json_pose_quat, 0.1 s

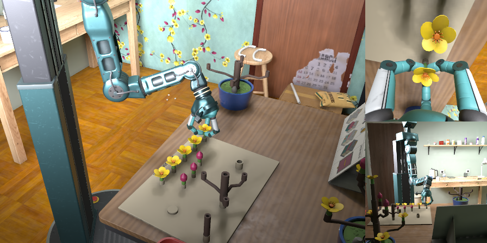R 417 -60 38, 0 0 -100, -60 80 0, 7, tips 0 -13 135, 9 5 136, -10 6 135. Base. Camera 248 -1156 824, 7 83 -55, 100 -8 0
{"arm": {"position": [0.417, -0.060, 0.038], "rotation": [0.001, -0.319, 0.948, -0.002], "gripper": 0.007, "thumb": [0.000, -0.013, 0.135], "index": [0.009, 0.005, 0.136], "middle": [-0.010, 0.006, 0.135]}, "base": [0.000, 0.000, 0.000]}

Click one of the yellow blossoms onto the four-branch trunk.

{"arm": {"position": [0.418, -0.059, 0.063], "rotation": [0.001, -0.323, 0.946, -0.002], "gripper": 0.000, "thumb": [0.000, -0.005, 0.129], "index": [-0.003, -0.002, 0.126], "middle": [0.003, -0.002, 0.126]}}
